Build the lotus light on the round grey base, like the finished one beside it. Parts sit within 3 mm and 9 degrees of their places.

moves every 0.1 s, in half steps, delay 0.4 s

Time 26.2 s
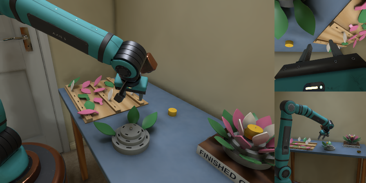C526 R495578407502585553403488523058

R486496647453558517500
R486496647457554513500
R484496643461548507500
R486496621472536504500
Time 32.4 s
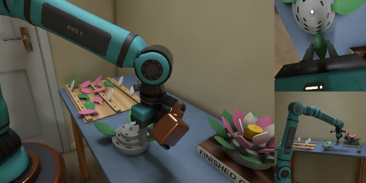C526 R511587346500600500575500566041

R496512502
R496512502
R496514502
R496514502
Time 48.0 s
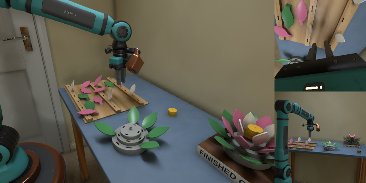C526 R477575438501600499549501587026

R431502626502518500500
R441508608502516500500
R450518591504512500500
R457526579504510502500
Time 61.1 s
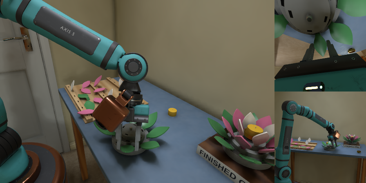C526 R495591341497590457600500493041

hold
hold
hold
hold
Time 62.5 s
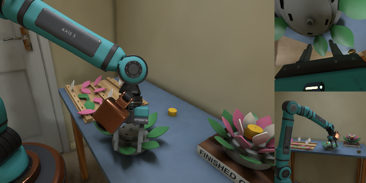C526 R494592341497590457600500493058

R456428565504494502468
R431450600510488505500
R416478623516484505500
R409502636522478507500
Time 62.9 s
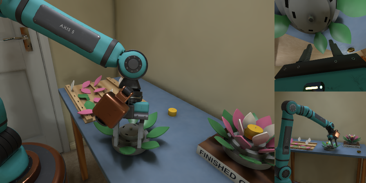C526 R494586343497590458600500494058

R404514640524474508500
R404520642526470508500
R404522644528470508500
R404520644530468508500
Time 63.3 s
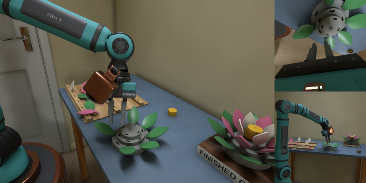C526 R481580363498593464600503503026

R404520644530468506500
R404520644528468504500
R404520642526470502500
R407520638524474502500
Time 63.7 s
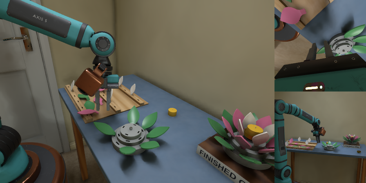C526 R465584387499598478598506521026

R413518626522478501500
R429512603516484501500
R447510577512490503500
R469504544
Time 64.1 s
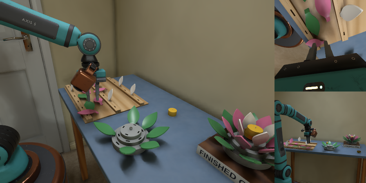C526 R449587412501600492592503539026

R487502521
R496500506502500500500
hold
hold
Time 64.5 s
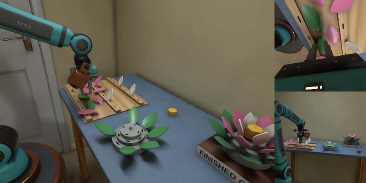C526 R439589427500600499589500546026

hold
hold
R500500498
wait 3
R498514500
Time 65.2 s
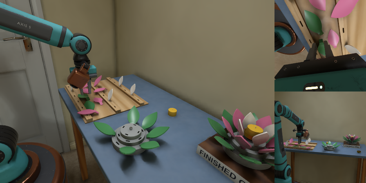C526 R438589428500600500589500546026

R498530500
R498546500
R500548498
R500542498
R500532498
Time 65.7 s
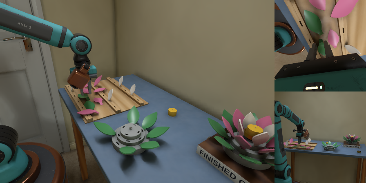C526 R439591428500600500589500546026

R498518500
hold
hold
hold
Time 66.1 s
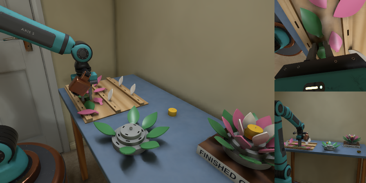C526 R439599428500600500589500546026

R498498500500500500485
hold
hold
R500498498
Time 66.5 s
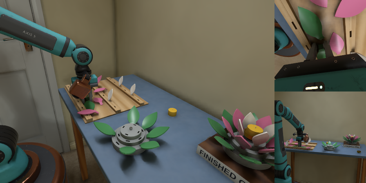C526 R439601428500600500589500546026

R500498498500500500495
hold
hold
R498488500500500500508
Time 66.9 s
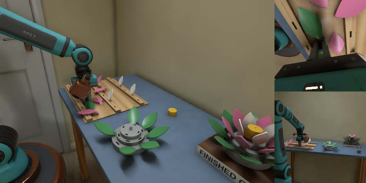C526 R439601428500600500589500546015

R498478500
R498470500
R498472498500498500500
R496480494500486500500
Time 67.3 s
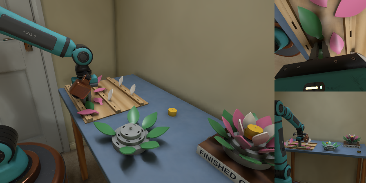C526 R439600428500600500589500546013

R493488487500472502500
R491494483500462504500
R489498481500456504500
R489498483500452506500
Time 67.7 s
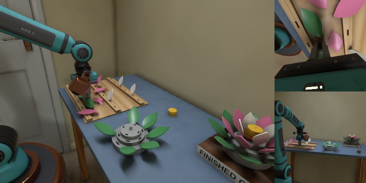C526 R438596427500600500588500548014

R489498483500450506500
R491498485500450506500
R491498485500452504500
R491498485502452504500
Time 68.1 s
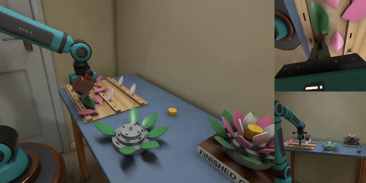C526 R437596425497600499573502569014

R491498485502452506500
R493498487502452506500
R493498487502452506500
R491498487502452506500
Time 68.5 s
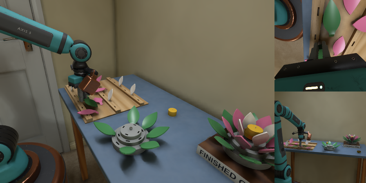C526 R436596422494600498549504587014

R491498485504452506500
R491498485504450506500
R491498483504450506500
R491498483504452506500
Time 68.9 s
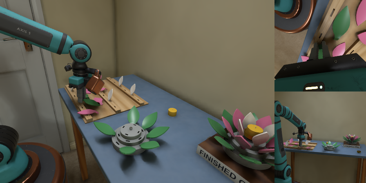C526 R434596420491600497521505598014

R489498483504454506500
R491504483504460506500
R491508485504468504500
R495508490502480504500
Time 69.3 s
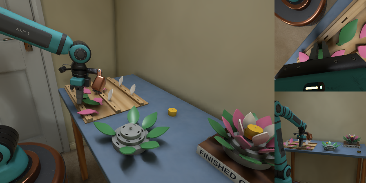C526 R433596417488599496491503600014

hold
hold
R498498500500500500512
hold
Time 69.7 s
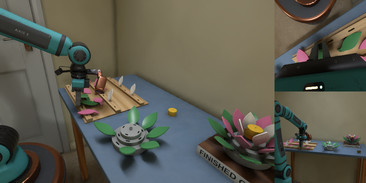C526 R432597415486599496470500596014

hold
R498498498
R498496498
R500476498500500502500
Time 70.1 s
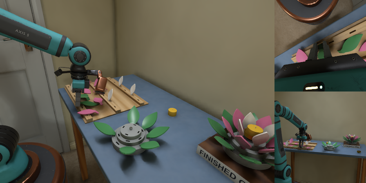C526 R432597415485599495469500595026

R504458502497500508533
R524452508492500524500
R545458515487500539500
R557470518485500545500
R555478518487500539500
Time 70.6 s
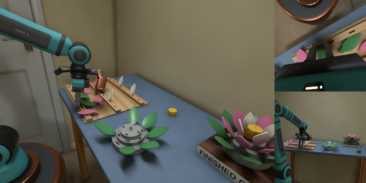C526 R432594415484599495469500595038

R535486510492500526500
hold
R502498500498500504500
R498498500
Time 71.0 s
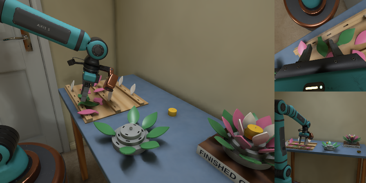C526 R440588418462592488469500595059

hold
R498500500
R498512500502498502500
R500528498502496506500
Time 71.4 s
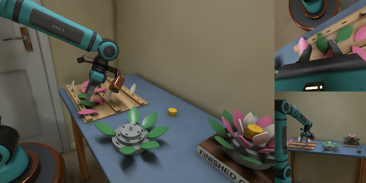C526 R442587418457589486469500595059

R500544498504496506500
R500552498502498506500
R500548500502498504500
R500536500
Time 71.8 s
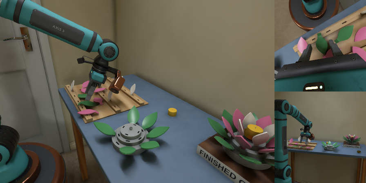C526 R443589418456589486468499595059

R498520500
hold
hold
hold
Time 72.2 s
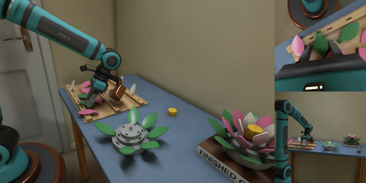C526 R443598418453587486467497594059

R500498500500500500480
hold
hold
hold
hold
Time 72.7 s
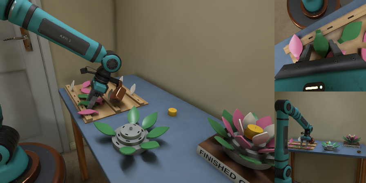C526 R443599418453587486467497594059

hold
hold
R498480498
R503460492502498498500
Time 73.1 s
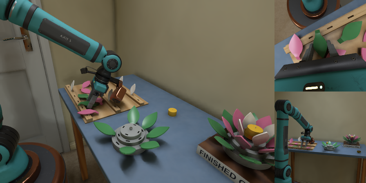C526 R443599418453587486467497594042

R520440475512486499500
R537436456524470500500
R554448443540448499500
R558464438550432497500
R556480440556422496500
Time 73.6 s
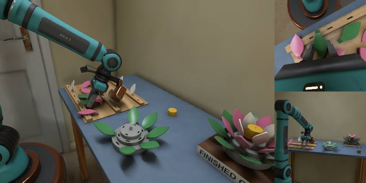C526 R443595417454588487466496594042

R554488443557418492500
R552494447557418488500
R550496449555416486500
R549496451553416482500
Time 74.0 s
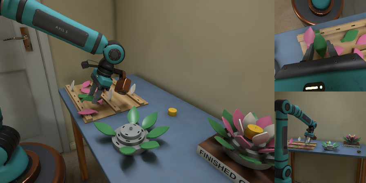C526 R453587408457590495439476576042

R549496451551416479500
R550496449550416475500
R552496447548416473500
R554494443544418473500
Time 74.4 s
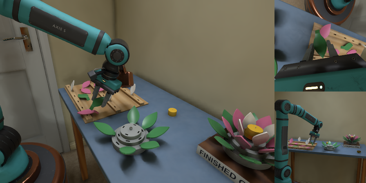C526 R462586399464593507411463526042

R554494441540424473500
R550496447532438476500
R541496457521454481500
R524496474511474489500
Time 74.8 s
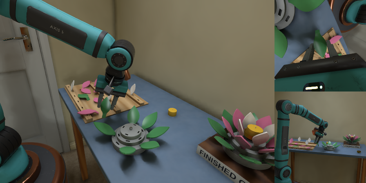C526 R471586390471594519408478469042

hold
hold
hold
hold
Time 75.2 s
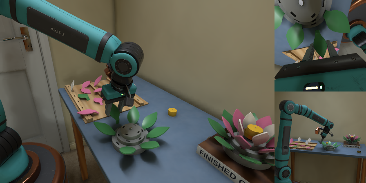C526 R480585381476593527423498436042

hold
hold
hold
R496496502
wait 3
R498502498502500498500
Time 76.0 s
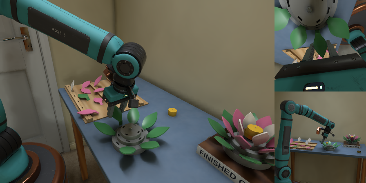C526 R480585380476593527425500434042

R500506498
R500510498502498496500
R500510498
R500512498
R498512500
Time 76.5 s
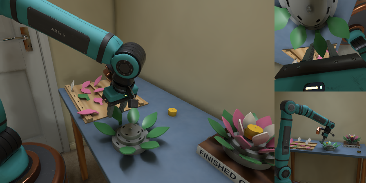C526 R480586380477593528425501434042

R498514500
R498514500
R500516498
R500518498
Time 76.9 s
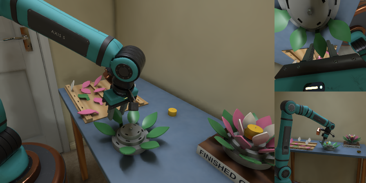C526 R481588380477593528426502433042

R500512498
hold
hold
R498500500500500500516
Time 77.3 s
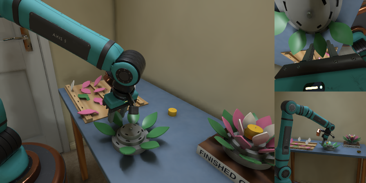C526 R481591379477593528425502433042

hold
hold
hold
hold
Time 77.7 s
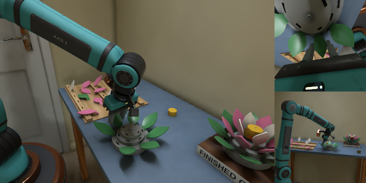C526 R481592379477593528426502433051

hold
R500472498
R498450500
R483442517
R465454540498498498500
R452472559498496498500
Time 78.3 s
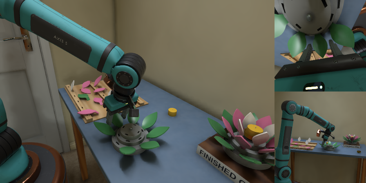C526 R481592379477593528426502433058

R445488567498496498468
R441500572498494498500
R435506578498494496500
R424508593496492496500
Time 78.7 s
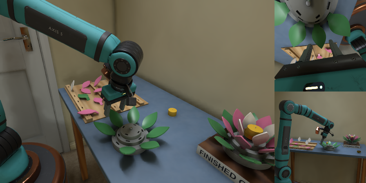C526 R477584385478594527426502433058

R411510608494490496500
R404512620494488496500
R400512624494488496500
R402512622496488496500
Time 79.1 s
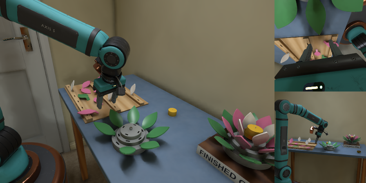C526 R466585398478595524429502430035

R406510614496490496500
R424508593
R443506568500496498500
R467504540
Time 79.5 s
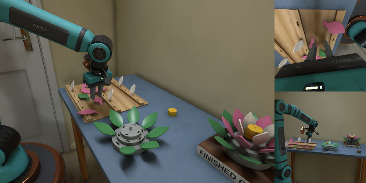C526 R450587419480596518434500425026

hold
hold
R498498500
hold
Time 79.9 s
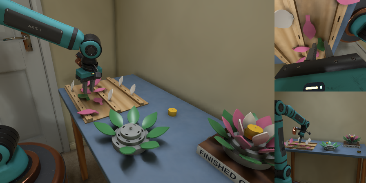C526 R439589433480597516436500423026

R498500500
R498512500
R498530500
R500544498
R500550498
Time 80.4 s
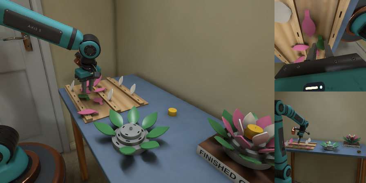C526 R438589434480597517437501423026

R500542498
R498532500
R498518500
hold
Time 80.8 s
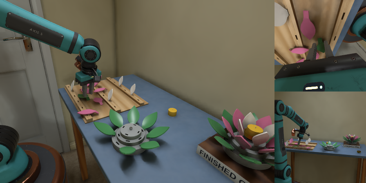C526 R438595434480597517437501423026

hold
hold
R498498500500500500485
hold
